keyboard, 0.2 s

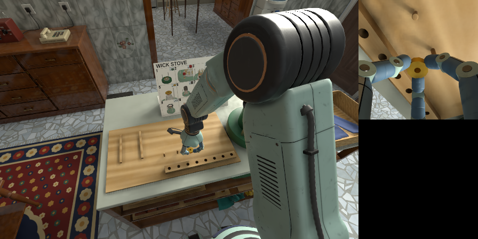R 51 651 367, 0 100 0, 69 0 73, 21, tips 0 -19 146, 15 8 146, -17 9 146. Base. Head -12 50. Camera 1534, 0 77 64, 100 0 0

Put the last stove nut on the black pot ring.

> d22 r30 w6 q8 x15
